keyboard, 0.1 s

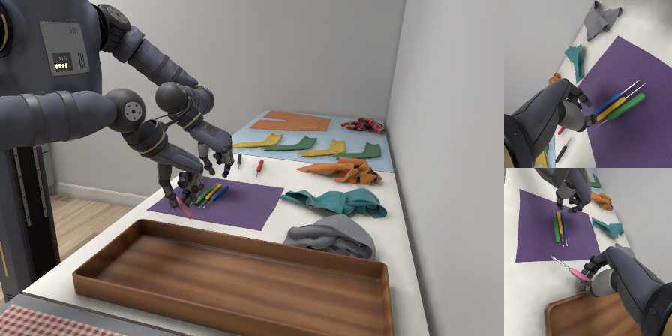R -134 324 683, 0 100 0, 81 0 58, 8, tips 14 35 125, 23 58 125, 6 57 126, -10 43 56, -22 41 51. L -75 341 899, 9 96 28, -96 1 29, 9, tips 15 -30 125, 15 -64 126, 6 -44 74, -10 -40 66, -21 -39 60. Base. Camera 401, 1 34 94, 100 -4 0

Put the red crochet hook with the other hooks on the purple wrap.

R> d2 w7 e4 x8 L> d9 r2 w15 k2 q1
